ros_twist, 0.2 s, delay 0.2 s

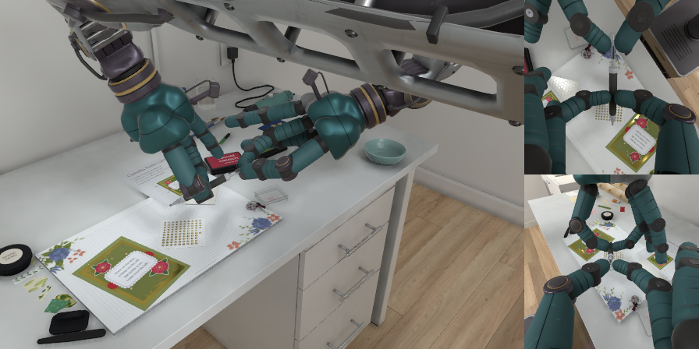R 745 -92 923, 52 74 -42, 82 -58 1, 3, tips 0 -18 231, 37 135 229, 0 14 234, -37 142 224. L 798 -17 879, -24 -35 -91, -82 57 0, 5, tips 0 20 208, 37 -125 233, 0 -14 211, -37 -124 232. Camera 176 467 1391, 59 -61 -52, -72 -70 0

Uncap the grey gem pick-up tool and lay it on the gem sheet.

right_twist: {linear: {x: -0.043, y: -0.060, z: 0.033}, angular: {x: 0.00, y: 0.00, z: 0.00}}
right_gripper: {position: 0.000}
right_thumb: {thumb_x: 0.000, thumb_y: 0.000, thumb_z: 0.000}
right_index: {index_x: 0.000, index_y: 0.000, index_z: 0.000}
right_middle: {middle_x: 0.000, middle_y: 0.000, middle_z: 0.000}
right_ring: {ring_x: 0.000, ring_y: 0.000, ring_z: 0.000}
left_twist: {linear: {x: 0.000, y: 0.000, z: 0.000}, angular: {x: 0.00, y: 0.00, z: 0.00}}
left_gripper: {position: 0.000}
left_thumb: {thumb_x: 0.000, thumb_y: 0.000, thumb_z: 0.000}
left_index: {index_x: 0.000, index_y: 0.000, index_z: 0.000}
left_middle: {middle_x: 0.000, middle_y: 0.000, middle_z: 0.000}
left_ring: {ring_x: 0.000, ring_y: 0.000, ring_z: 0.000}
